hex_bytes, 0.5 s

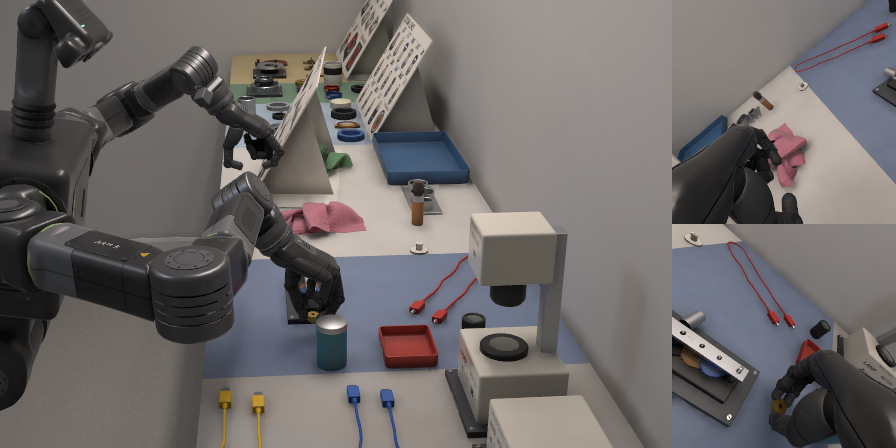R -35 693 1375, 0 100 0, 100 0 9, 11, tips 15 32 124, 24 57 125, 6 57 125, -10 43 56, -22 42 51. L -160 595 1786, 0 100 0, -99 0 -10, 22, tips 17 -21 107, 17 -72 107, 6 -43 75, -10 -40 66, -22 -39 60. Base. Camera 733, 0 37 93, 100 0 0

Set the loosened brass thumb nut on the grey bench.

8038048FD80280080EFFF800800800800800800800800800800800800800800800800800800800800800C53800800800800800800800800800800800800800800800800800800
